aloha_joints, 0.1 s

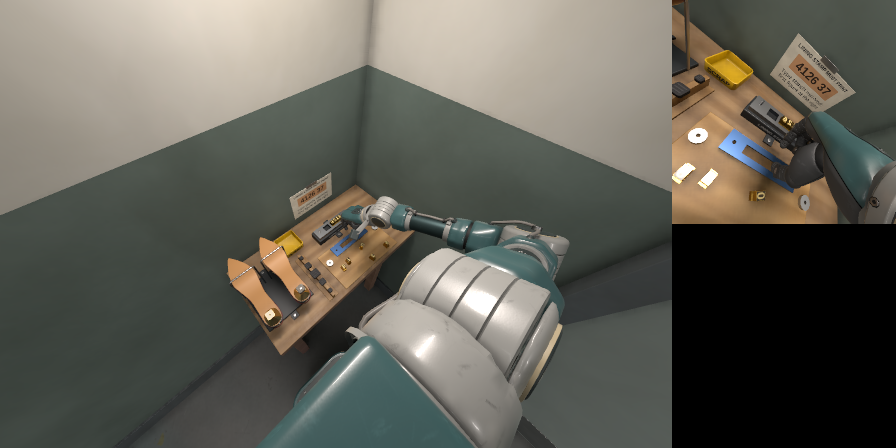R joints -23 58 -3 101 43 -34 16, 407 -397 883, 1 -1 -100, 100 4 1, 13, tips 15 27 124, 15 67 126, 6 43 74, -10 40 66, -22 39 59. Torso joints 871. Base. Head -42 55. Camera 105 -54 1581, 42 -38 -82, -67 -74 0
[-0.408, 1.011, -0.046, 1.761, 0.746, -0.596, 0.278, 0.14, 0.015, 0.027, 0.124, 0.015, 0.067, 0.126, 0.006, 0.043, 0.074, -0.010, 0.040, 0.066, -0.022, 0.039, 0.059, 0.871, 0.000, 0.000, 0.000, -0.734, 0.961]

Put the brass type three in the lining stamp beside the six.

[-0.676, 1.068, 0.086, 1.838, 0.780, -0.475, 0.270, 0.14, 0.015, 0.027, 0.124, 0.015, 0.067, 0.126, 0.006, 0.044, 0.074, -0.010, 0.040, 0.066, -0.021, 0.039, 0.060, 0.871, 0.000, 0.000, 0.000, -0.733, 0.961]
